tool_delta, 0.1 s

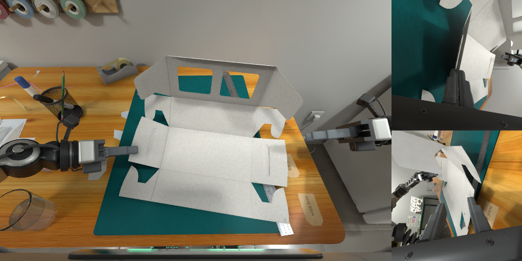R 309 364 241, -95 30 8, 30 84 46, 36. L -170 397 219, 80 48 35, 58 -76 -28, 0. Base. Head 0 54. Camera 1214, 0 81 58, 100 0 0

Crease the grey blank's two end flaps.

R454481511482508523500 L500500500500500500501 B500500500
